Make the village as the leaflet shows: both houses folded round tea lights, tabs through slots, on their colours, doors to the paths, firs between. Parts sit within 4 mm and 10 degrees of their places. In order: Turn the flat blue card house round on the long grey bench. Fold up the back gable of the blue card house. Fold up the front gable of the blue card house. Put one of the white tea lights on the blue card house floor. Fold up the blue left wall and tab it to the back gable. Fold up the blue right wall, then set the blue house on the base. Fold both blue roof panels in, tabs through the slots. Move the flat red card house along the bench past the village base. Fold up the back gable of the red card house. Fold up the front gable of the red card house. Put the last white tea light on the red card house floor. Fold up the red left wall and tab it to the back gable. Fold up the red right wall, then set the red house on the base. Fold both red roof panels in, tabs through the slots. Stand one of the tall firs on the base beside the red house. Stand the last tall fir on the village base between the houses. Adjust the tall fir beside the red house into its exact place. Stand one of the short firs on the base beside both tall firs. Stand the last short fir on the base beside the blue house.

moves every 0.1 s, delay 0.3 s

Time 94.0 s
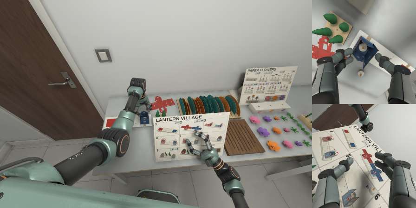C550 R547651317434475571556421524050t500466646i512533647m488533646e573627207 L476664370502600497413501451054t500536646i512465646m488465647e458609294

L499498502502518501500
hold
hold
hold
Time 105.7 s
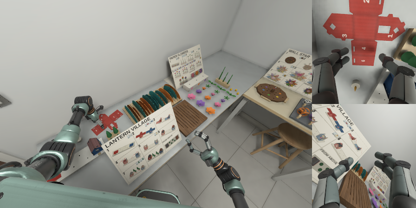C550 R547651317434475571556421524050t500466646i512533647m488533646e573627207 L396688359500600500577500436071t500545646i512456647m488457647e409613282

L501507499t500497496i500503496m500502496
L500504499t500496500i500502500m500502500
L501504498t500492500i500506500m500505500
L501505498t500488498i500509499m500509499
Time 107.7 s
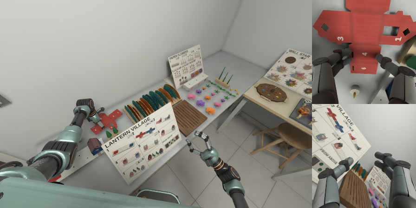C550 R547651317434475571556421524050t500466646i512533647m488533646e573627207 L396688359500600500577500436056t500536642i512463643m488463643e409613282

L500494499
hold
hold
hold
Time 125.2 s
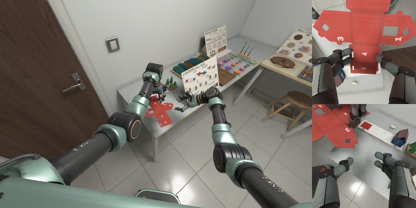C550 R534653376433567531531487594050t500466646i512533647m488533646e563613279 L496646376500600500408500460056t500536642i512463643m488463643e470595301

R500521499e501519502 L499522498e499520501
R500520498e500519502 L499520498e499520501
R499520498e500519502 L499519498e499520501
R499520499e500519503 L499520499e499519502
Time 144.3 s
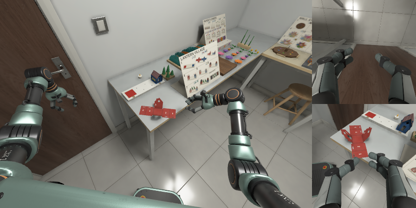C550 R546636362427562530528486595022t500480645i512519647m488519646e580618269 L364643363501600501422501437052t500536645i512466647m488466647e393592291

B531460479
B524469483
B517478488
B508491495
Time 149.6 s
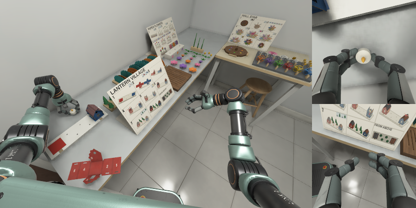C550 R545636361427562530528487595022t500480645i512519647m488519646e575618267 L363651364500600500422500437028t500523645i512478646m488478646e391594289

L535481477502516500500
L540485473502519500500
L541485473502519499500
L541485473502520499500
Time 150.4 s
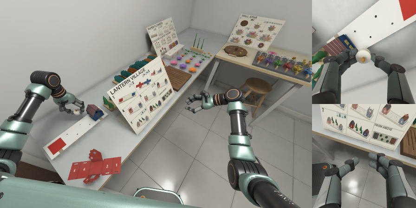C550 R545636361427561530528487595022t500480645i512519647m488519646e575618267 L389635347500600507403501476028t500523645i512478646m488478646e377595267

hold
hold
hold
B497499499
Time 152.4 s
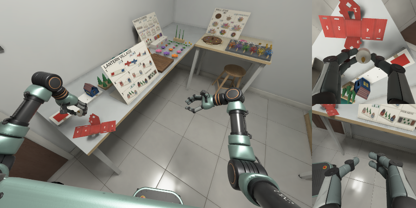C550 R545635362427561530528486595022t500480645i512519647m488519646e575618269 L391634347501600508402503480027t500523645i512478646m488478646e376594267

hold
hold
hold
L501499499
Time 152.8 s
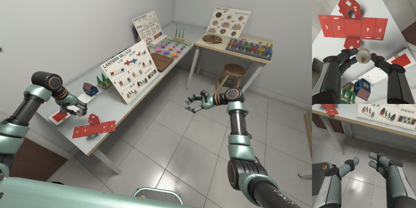C550 R545636361427562530528487595022t500480645i512519647m488519646e575618266 L391634346501600507402503480027t500523645i512478646m488478646e376594265

hold
hold
hold
L512499489498500500500
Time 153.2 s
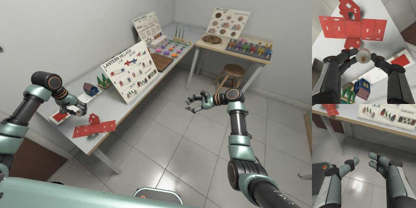C550 R545636361427562530528487595022t500480645i512519647m488519646e575618267 L391634346501600507402503480027t500523645i512478646m488478646e376594266

L524500480496500501500
L531501476496500501500
L529500477496500501500
L517499485
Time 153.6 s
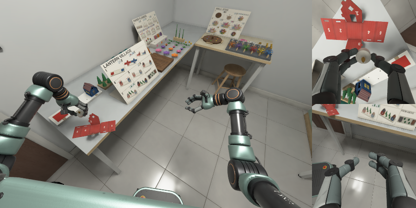C550 R545636361427562530528487595022t500480645i512519647m488519646e575618267 L396634342501600504402502480028t500523645i512478646m488478646e377596265

L507499494
hold
hold
hold
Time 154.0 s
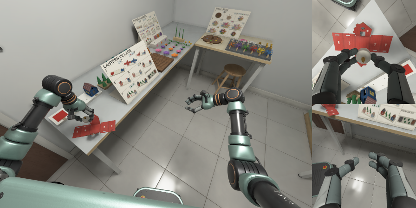C550 R545636361427561530528487595022t500480645i512519647m488519646e575618267 L403635336500600501402500480028t500523645i512478646m488478646e379599264

hold
L502514499499500500500
L503529499
L503535499
L502532499
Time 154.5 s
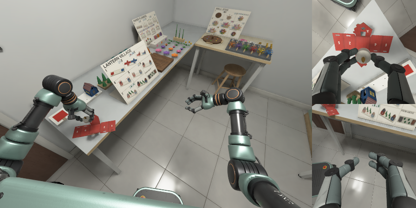C550 R545636361427561530528487595022t500480645i512519647m488519646e575618267 L404635336500600500402500480028t500523645i512478646m488478646e381601264

L501532499
L501531498
L500523499
L500512499t500493498i500506498m500506498
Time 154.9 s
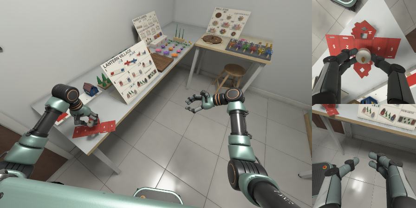C550 R545636361427562530528487595022t500480645i512519647m488519646e575618267 L405649336500600499402500480028t500523645i512478646m488478646e387608261

L500505499t500498499i500502499m500502499
Lt500501500i500499500m500499500
Lt500502500i500498500m500498500
Lt500503500i500496500m500497500
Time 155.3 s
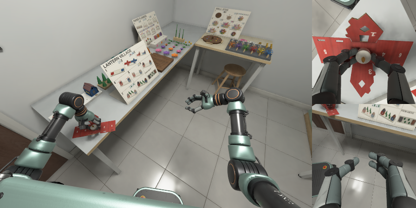C550 R545636361427562530528487595022t500480645i512519647m488519646e575618267 L404658336500600499402500480028t500523645i512478646m488478646e389611259

Lt500504500i500495500m500496500
Lt500508500i500492500m500492500
Lt500506500
hold
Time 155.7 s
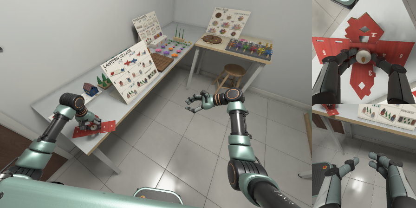C550 R545636361427562530528487595022t500480645i512519647m488519646e575618267 L404658336500600499402500480033t500526645i512475646m488476647e389611259

Lt500502500
hold
hold
R501498490492502503500 L501489499
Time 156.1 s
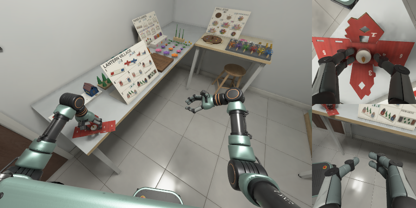C550 R545636361427562530528487595022t500480645i512519647m488519646e575618267 L404658336500600499402500480047t500533645i512468646m488468647e389611259

R501496482484505506500 L501478499
R501495478480506507500 L500468499
R501495479480506507500 L500462499
R501495479480506508500 L500458499
R501496480481505507500 L500460499t500501500i500499500m500499500
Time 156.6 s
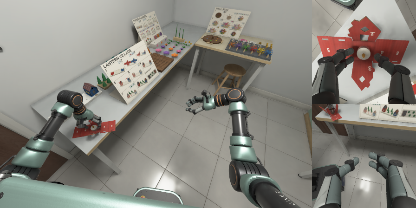C550 R545635355425562523534506594022t500480645i512519647m488519646e577618266 L405651336500600500402500480048t500533645i512468646m488468647e386608261

R501498486487503505500 L500472499
L500487499
hold
L500499499
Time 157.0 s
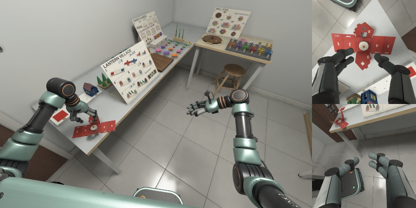C550 R545633348420559513538533586022t500480645i512519647m488519646e579619264 L404636337500600500402500480049t500534645i512468646m488468647e381601264

hold
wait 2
B502502506
B504506518
B507511531
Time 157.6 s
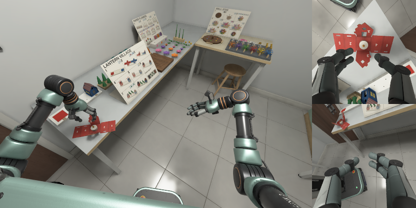C550 R545633348420559513538533586022t500480645i512519647m488519646e579619264 L404635337500600499402500480049t500534645i512467646m488467647e381601265

B510515543
B512519553
B514522562
B516525570
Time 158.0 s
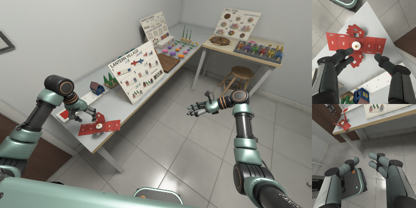C550 R545633348420558513538533586022t500480645i512519647m488519646e578619265 L404635337500600500402500480049t500534645i512467646m488467647e381601265

R499498498 B517526576
B517528580
B516528579
B516528578
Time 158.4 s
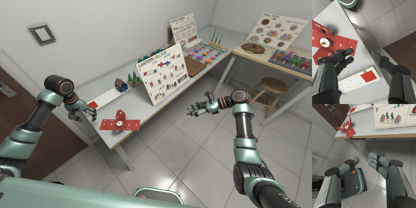C550 R545633348420558513538533586022t500480645i512519647m488519646e579619264 L404635337500600499402500480049t500534645i512467646m488467647e381601265

B516526573
B515524568
B513521561
B511517550
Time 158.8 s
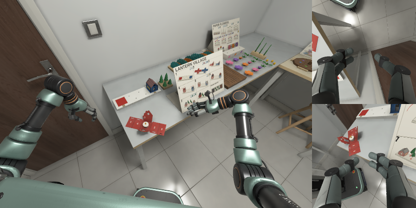C550 R545633347420559513538533586022t500480645i512519647m488519646e580619264 L405635336500600499402500480049t500534645i512467646m488467647e381601264

B509514540
B506509527
B503504514
hold
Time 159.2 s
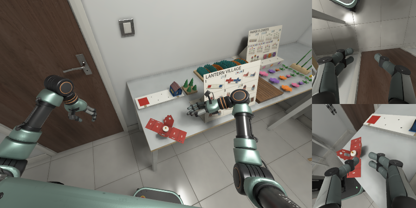C550 R545633347420559512538533586022t500480645i512519647m488519646e580619264 L405635336500600499402500480049t500534645i512467646m488467647e382601264

hold
hold
hold
R499501499499500500500 L503500500500499499500
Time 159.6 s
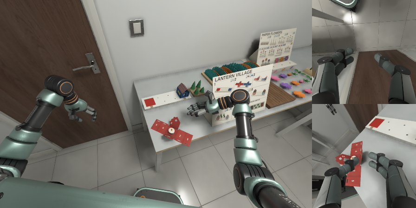C550 R545633347420559513538533586022t500480645i512519647m488519646e579619264 L405635336500600500402500480049t500534645i512467646m488467647e381601265

R497508496494502502500 L521502505503494492500
R495516493489503504500 L540505510505488486500
R493521491486504505500 L550506513506486482500
R493520492487504505500 L551506514506486482500
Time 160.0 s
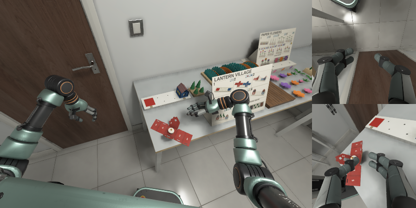C550 R545635347420558511539537585022t500480645i512519647m488519646e579619264 L408636338504600501403504476049t500534645i512467646m488467647e383602265

R495512494491502503500 L552507513506485481500
R498504497 L552507513506485481500
R500499499500500500500 L552506512501487484500
L553507512495489486500
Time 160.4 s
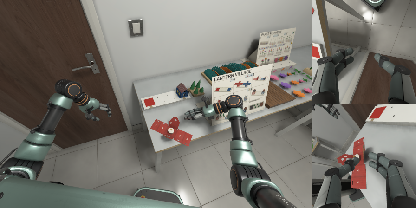C550 R542642344416555505540553575022t500480645i512519647m488519646e577620263 L429639344528595513414531458049t500534645i512467646m488467647e391611265

L554508513487492489500
L554508512482495492500
L554507512479497493500
L553507511478498493500
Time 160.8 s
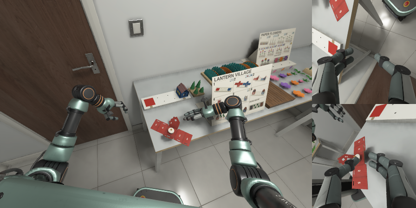C550 R542643344416555505540553575022t500480645i512519647m488519646e576620263 L452642350545589512430543443049t500534645i512467646m488467647e411621270

L553507510478498493500
L552507510479498493500
L549507510481497494500
L545507509482497494500
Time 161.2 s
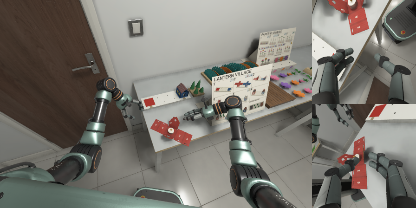C550 R541643344416555505540553575022t500480645i512519647m488519646e576620263 L474646354554583486437529429049t500534645i512467646m488467647e435618285

L533505505487498496500
L514501502495499498500
hold
hold
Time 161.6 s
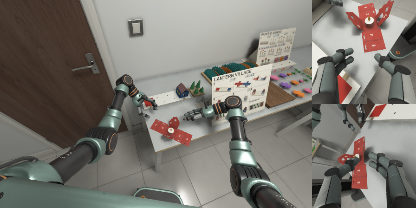C550 R541643344416555505540553575022t500480645i512519647m488519646e576620263 L493648357561572468441515421049t500534645i512467646m488467647e447608297

hold
hold
L499500499
R500499500 L498500499
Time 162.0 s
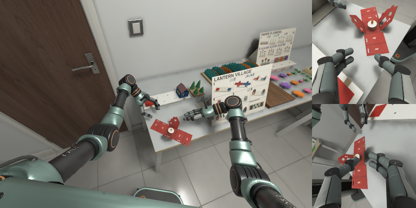C550 R541642344416555505540553575022t500480645i512519647m488519646e576620263 L494648358562572468441515421049t500534645i512467646m488467647e447608297

hold
hold
R499499499
hold
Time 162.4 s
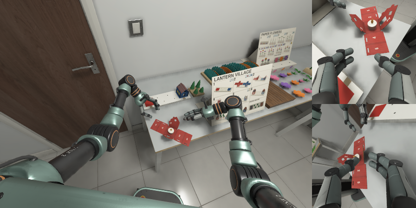C550 R542643344416554505539553575022t500480645i512519647m488519646e576620263 L493649358562572468441515421049t500534645i512467646m488467647e447608297

R497500499 L500500498
R487506500 L501506498
R477512500501500500500 L502512498499500500500
R472515501 L502514498
R474515501 L501514498
R481511500t500505498i500497499m500497499 L502514498
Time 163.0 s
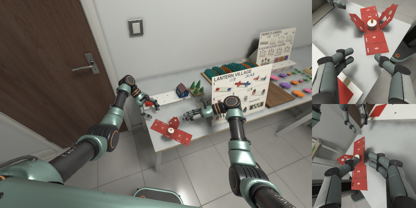C550 R538645344416554505539553575022t500480645i512519647m488519646e572621263 L494651357562572468441515421049t500534645i512467646m488467647e447608297

R488507499t500502500i500498500m500498500 L502512498
R495502499t500505498i500496499m500496499 L501506498
R498500499t500510497i500492498m500492498 L500502498
Rt500502500i500498500m500499500
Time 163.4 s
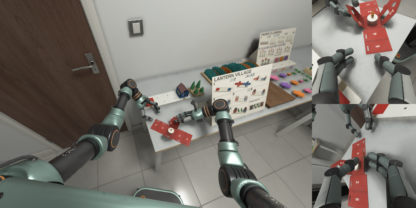C550 R529650345416554505539553575019t500482645i512518646m488518646e566622263 L495657357562571467441514420049t500534645i512467646m488467647e448607297

Rt500504499i500496499m500497499
Rt500499503i500498502m500499502
Rt500501502i500498501 Lt500501501
Rt500501502i500497501m500498501
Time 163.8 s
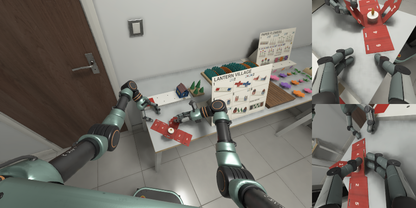C550 R528651345416554506539553575009t500488644i512513645m488513645e565622263 L495658357562572467441514420049t500534645i512467646m488467647e448608298

Rt500504500i500495500m500495500
Rt500505500i500495500m500495500
Rt500505500i500495500m500495500
Rt500504500i500496500m500495500
Rt500504498i500496498m500497498
Rt500510494i500492495m500493496 Lt500502500
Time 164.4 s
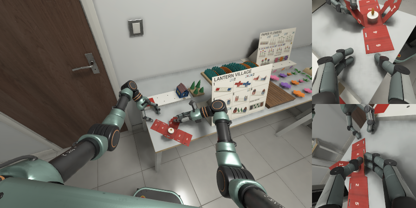C550 R528651345416554506539553575000t500492645i512508647m488508647e565622263 L495658357561572467441514420049t500534646i512467646m488467647e448607298

Rt500515491i500488493m500490494
hold
Rt500513493i500488495
Rm500491496
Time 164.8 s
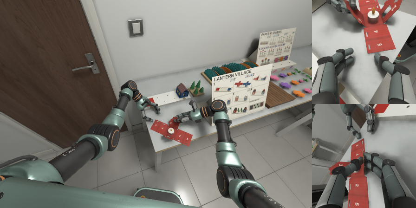C550 R528651345416554506539553575000t500494645i512506646m488506646e565622263 L495658357561572467441514420049t500534646i512467646m488467647e448607298

hold
Ri500487494
hold
R500499499502500500500
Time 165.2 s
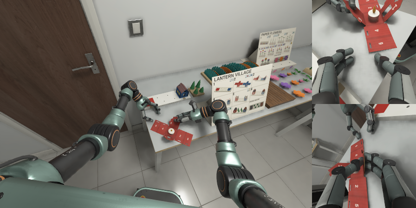C550 R528651345416554506539553575000t500494644i512506646m488505645e565622263 L495658357561572467441514420049t500534645i512467646m488467647e448607298

R499499496507500499500
R499498492513501498500 Lt500502500
R498496489519501497500
R498494487523502496500
R497494487524502496500
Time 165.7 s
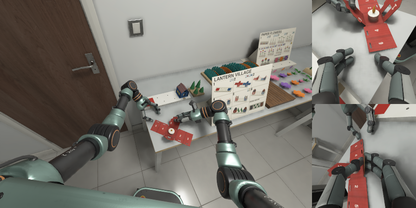C550 R528651344417555509540547578000t500494644i512506646m488505645e565624258 L495658357561572467441514420049t500534645i512467646m488467647e448607297

R497495486524502495500 L501499498
R496497487523502493500 L505499494500498500500t500502501
R496498488520503492500 L508499489500497500500
R497498492513502495500 L510499486501497500500
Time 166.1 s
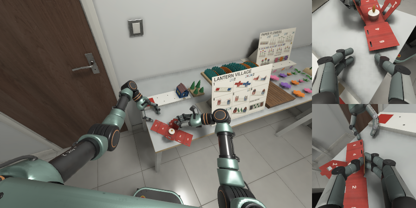C550 R527649340421553529544517588000t500494644i512506646m488505645e563630242 L495658357561572467441514420050t500534645i512467646m488467647e448607298

R498499497505501497500 L510500487500497500500
R497500500500500496500 L506501493498497499500
R495501501498500493500 L502502498496497498500
R494501501498500491500 L500502500496497497500
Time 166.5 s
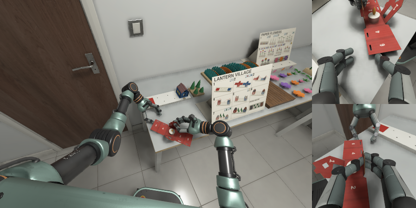C550 R526648337426551544547492588000t500494644i512506646m488505645e559631233 L498658353562572470444514418051t500535646i512467646m488467647e450613292

R495500500499500492500 L500499499496496497500t500499500
R497500499499500495500 L503490497493495496500
L508481495491494496500t500499499
L514481493492495496500t500499499
